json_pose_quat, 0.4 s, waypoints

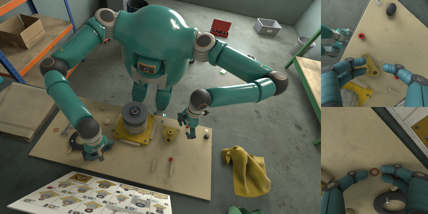R 561 -99 13, 0 0 -100, 72 -70 0, 26, tips 0 -22 130, 12 21 130, -12 21 131. L 377 247 92, 0 0 -100, 85 53 0, 34, tips 0 26 130, 12 -25 130, -12 -25 130. Base. Camera 774 139 766, -59 -4 -81, -23 97 12
{"right": {"position": [0.561, -0.099, 0.013], "rotation": [0.001, -0.921, -0.390, -0.002], "gripper": 0.026, "thumb": [0.000, -0.022, 0.130], "index": [0.012, 0.021, 0.130], "middle": [-0.012, 0.021, 0.131]}, "left": {"position": [0.377, 0.247, 0.092], "rotation": [0.002, -0.486, -0.874, 0.000], "gripper": 0.034, "thumb": [0.000, 0.026, 0.130], "index": [0.012, -0.025, 0.130], "middle": [-0.012, -0.025, 0.130]}, "base": [0.000, 0.000, 0.000]}

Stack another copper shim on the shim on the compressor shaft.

{"right": {"position": [0.561, -0.099, 0.010], "index": [0.012, 0.021, 0.131]}, "left": {"position": [0.377, 0.247, 0.091], "index": [0.012, -0.024, 0.130]}}
